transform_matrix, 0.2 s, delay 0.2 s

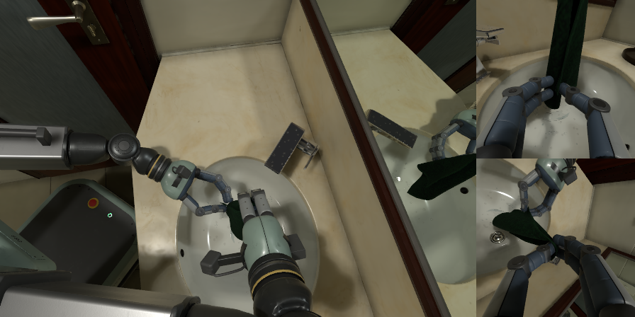R 437 -552 1020, 52 43 -74, 49 56 67, 0, tips 0 -5 146, 12 4 147, -12 4 147. L 438 -495 856, 14 -95 -30, -99 -14 0, 6, tips 0 12 145, 12 -11 146, -12 -11 146. Camera 346 -554 1451, 32 14 -94, 54 -84 6
right matrix: -0.703 0.489 0.515 0.437 0.706 0.561 0.431 -0.552 -0.078 0.667 -0.741 1.020; gripper: 0.000; thumb: 0.000 -0.005 0.146; index: 0.012 0.004 0.147; middle: -0.012 0.004 0.147
left matrix: 0.044 -0.990 0.136 0.438 -0.293 -0.143 -0.945 -0.495 0.955 0.002 -0.297 0.856; gripper: 0.006; thumb: 0.000 0.012 0.145; index: 0.012 -0.011 0.146; middle: -0.012 -0.011 0.146

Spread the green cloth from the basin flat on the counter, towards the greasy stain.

right matrix: -0.704 0.489 0.515 0.437 0.706 0.562 0.431 -0.552 -0.078 0.667 -0.741 1.020; thumb: 0.000 0.022 0.128; index: 0.012 -0.019 0.135; middle: -0.012 -0.019 0.135
left matrix: 0.045 -0.989 0.143 0.440 -0.293 -0.150 -0.944 -0.494 0.955 0.000 -0.297 0.856; gripper: 0.000; thumb: 0.000 0.006 0.145; index: 0.012 -0.005 0.147; middle: -0.012 -0.005 0.147
